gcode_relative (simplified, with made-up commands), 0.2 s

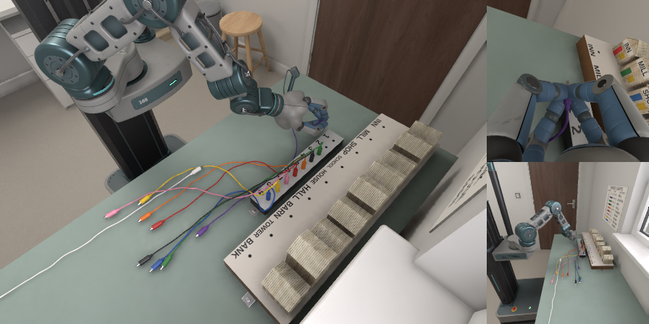R 586 298 811, 49 70 -52, 76 -63 -13, 6, tips 0 -10 153, 9 0 153, 0 16 156, -16 0 157. Camera 841 -270 1404, -43 41 -80, 74 68 -5

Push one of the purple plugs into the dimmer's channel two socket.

G91 G1 X-3.6 Y0.8 Z6.6 A-1.9 B0.5 C-0.8 S0.0
